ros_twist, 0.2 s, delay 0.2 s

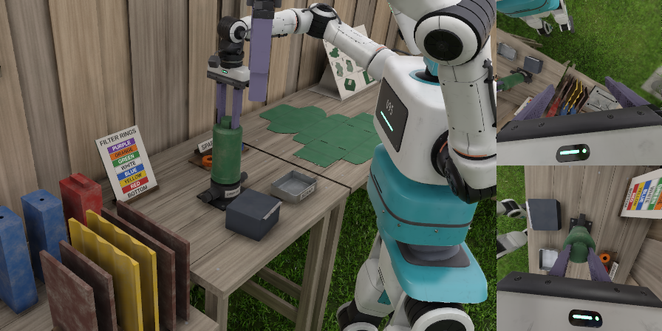R 500 -294 252, 0 0 -100, 79 -61 0, 41. L 449 239 573, 0 0 -100, 0 100 0, 128. Base. Camera 477 962 822, -3 -87 -49, -100 0 6

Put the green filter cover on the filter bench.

right_twist: {linear: {x: -0.003, y: 0.000, z: -0.002}, angular: {x: -0.03, y: -0.02, z: 2.26}}
right_gripper: {position: 0.031}
left_twist: {linear: {x: 0.000, y: 0.000, z: 0.000}, angular: {x: 0.00, y: 0.00, z: 0.00}}
left_gripper: {position: 0.128}
cmd_vel: {linear: {x: 0.000, y: 0.000}, angular: {z: 0.00}}
